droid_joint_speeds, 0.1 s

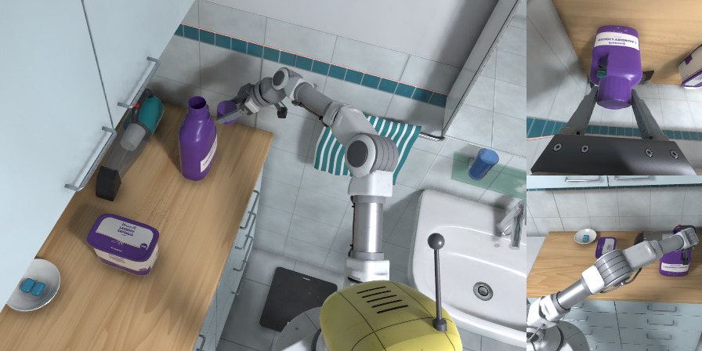R joints 35 52 38 68 9 42 -64, 728 -42 278, 49 46 -74, -69 73 0, 57. Torso joints 417. Camera -150 408 1388, 47 -33 -82, -47 -88 8

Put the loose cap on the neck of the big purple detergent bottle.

[-0.48, 0.09, -0.17, -0.79, -0.11, 0.45, 0.40, 0.41, 0.000]
